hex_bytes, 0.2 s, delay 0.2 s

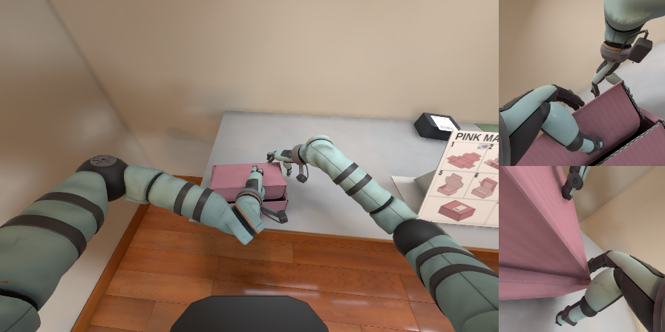R 109 514 436, -1 98 17, -80 -11 59, 76, tips 12 -5 104, 18 84 106, 4 83 105. L 37 460 318, 25 87 43, 8 42 -90, 60, tips 13 -5 104, 18 -76 105, 4 -78 105. Base. Head 0 41. Camera 577, 0 76 65, 100 0 0

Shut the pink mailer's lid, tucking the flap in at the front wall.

8008008008008008000D58008008007FB81E7EE8008008008048398086607A079770D800800800800800800800800800800800800800800
